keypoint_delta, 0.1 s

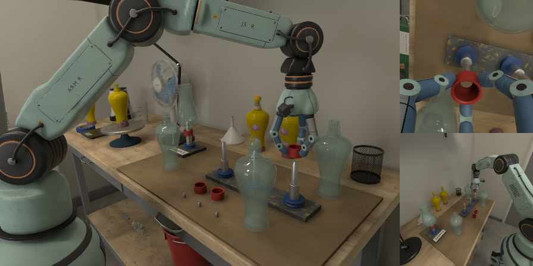R 217 243 616, -1 100 0, -40 0 92, 32, tips 0 -24 146, 20 12 146, -21 12 145. Base. Camera 419, -2 29 96, 100 7 0

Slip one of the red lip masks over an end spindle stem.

R501518500493500514505500487t500518492i478487487m523488487 B500500500
